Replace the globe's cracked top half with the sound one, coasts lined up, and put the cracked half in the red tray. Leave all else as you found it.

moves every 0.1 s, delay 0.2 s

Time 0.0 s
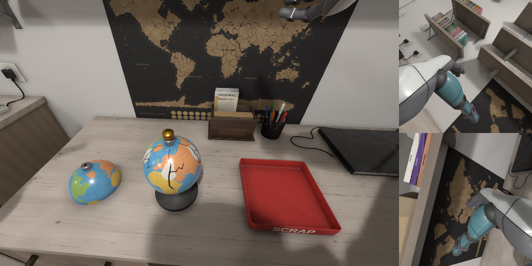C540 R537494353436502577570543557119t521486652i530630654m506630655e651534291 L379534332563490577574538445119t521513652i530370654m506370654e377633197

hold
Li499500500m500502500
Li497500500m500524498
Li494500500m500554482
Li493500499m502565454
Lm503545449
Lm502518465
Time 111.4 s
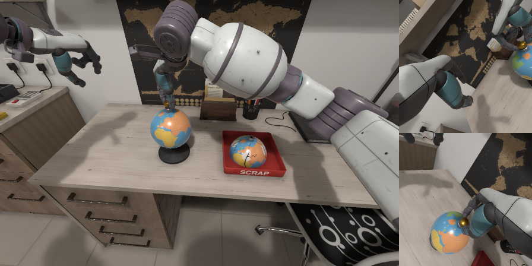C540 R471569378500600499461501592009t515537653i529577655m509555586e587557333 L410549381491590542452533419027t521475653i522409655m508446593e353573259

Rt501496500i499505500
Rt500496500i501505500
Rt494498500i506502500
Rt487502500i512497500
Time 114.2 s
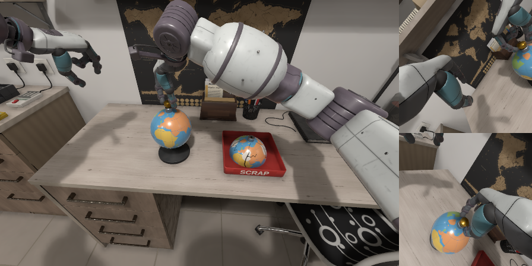C540 R471568378500600499461501592009t505537653i539577655m509555586e587557333 L410549381491590542452533419027t521475653i522409655m508446593e353573259

Rt509510499i494490497
Rt509505500i495493498
Rt509504500i494493498
Rt510504499i494494497
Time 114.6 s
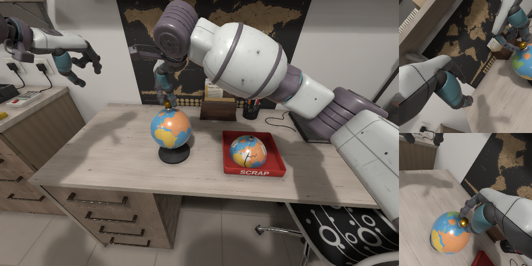C540 R471568378500600499461501592000t505545653i539571655m509555586e587557333 L410549381491590542452533419027t521475653i522409655m508446593e353573259

Rt511504498i493494496
Rt512505498i493493496
Rt513506498i493493497
Rt512508497i494492497
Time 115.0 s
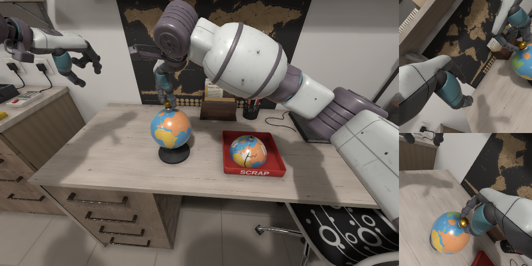C540 R471568378500600499461501592004t508541653i535574655m509555586e587557333 L410549381491590542452533419027t521475653i522409655m508446593e353573259

Rt511509497i495491497
hold
Rt502498500i498502500
Rt501496500i500505500
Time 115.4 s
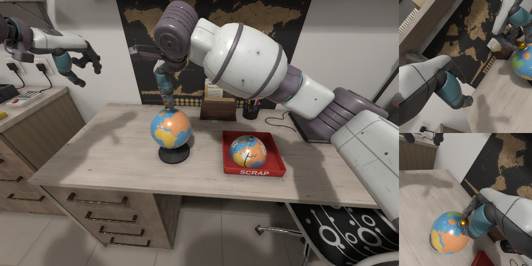C540 R471569378500600499461501592011t518536653i526578655m509555586e587557333 L410549381491590542452533419027t521475653i522409655m508446593e353573259

Rt499496500i502504500
Rt493499500i507501500
Rt486504500i513496500
Rt484509500i515492500
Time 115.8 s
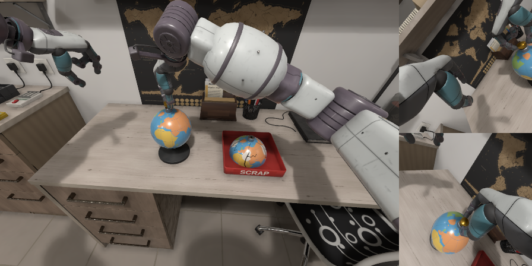C540 R471568378500600499461501592016t520532653i524582655m509555586e587557333 L410549381491590542452533419027t521475653i522409655m508446593e353573259

Rt488510500i510491500
Rt497509499i502491499
Rt505510499i496490498
Rt509510499i494490497
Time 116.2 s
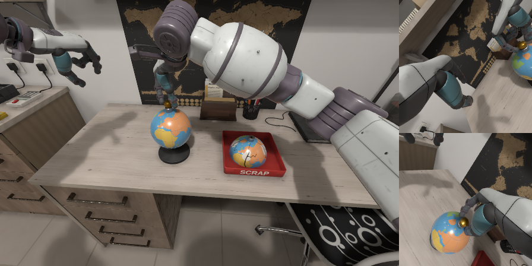C540 R471568378500600499461501592006t503539653i541575655m509555586e587557333 L410549381491590542452533419027t521475653i522409655m508446593e353573259

Rt509505500i494492498
Rt509504500i495493498
Rt510504499i494493497
Rt511504499i494494497
